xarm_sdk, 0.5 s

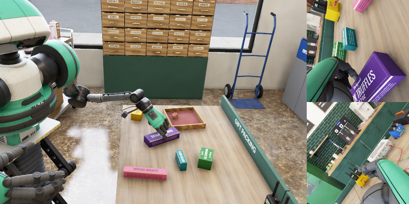R 417 -301 409, 35 93 -10, 93 -36 -10, 96, tips 15 -12 123, 21 106 124, 4 106 125, -13 107 122, -28 104 102. L 440 399 37, 31 39 -87, -78 62 0, 34, tips 15 -12 125, 15 -78 126, 6 -43 72, -10 -40 64, -21 -39 57. Base. Camera 759 -604 769, -31 83 -47, 93 37 5
right.set_servo_cartesian([417.4, -301.4, 408.9, -135.2, -81.9, 24.4])
right.set_gripper_position(850)
right.move_thumb(14.9, -12.0, 123.1)
right.move_index(21.1, 105.6, 124.2)
right.move_middle(3.9, 106.3, 125.3)
right.move_ring(-12.5, 106.7, 121.6)
right.move_little(-28.1, 104.4, 102.2)
left.set_servo_cartesian([439.9, 398.6, 37.3, -179.7, 29.8, -128.1])
left.set_gripper_position(297)
left.move_thumb(15.1, -12.1, 124.6)
left.move_index(15.1, -78.0, 125.6)
left.move_middle(6.2, -43.3, 72.3)
left.move_ring(-9.6, -40.1, 64.0)
left.move_little(-21.4, -39.3, 57.3)
base.move(0.0, 0.0, 0.0)

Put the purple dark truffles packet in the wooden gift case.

right.set_servo_cartesian([417.4, -301.4, 408.9, -135.3, -81.9, 24.6])
left.set_servo_cartesian([445.2, 415.3, 84.2, -179.8, 29.7, -121.1])
left.set_gripper_position(159)
left.move_thumb(16.1, -31.1, 121.6)
left.move_index(17.1, -60.0, 122.6)
left.move_middle(6.2, -43.4, 66.7)
left.move_ring(-9.6, -40.1, 58.5)
left.move_little(-20.9, -40.1, 53.5)
